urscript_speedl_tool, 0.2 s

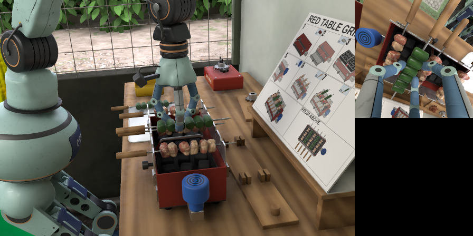R -16 328 699, 0 100 -2, -12 2 99, 36, tips 0 -28 147, 21 14 146, -20 14 145. Base. Camera 507, -2 42 91, 100 5 0

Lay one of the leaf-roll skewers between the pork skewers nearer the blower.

speedl(in_tool([0.002, 0.000, 0.079, 0.02, 0.01, 0.00]), a=5)
rq_move(217)
set_thumb([0.000, 0.000, 0.000])
set_index([0.000, 0.000, 0.000])
set_middle([0.000, 0.000, 0.000])
set_base([0.000, 0.000, 0.00])
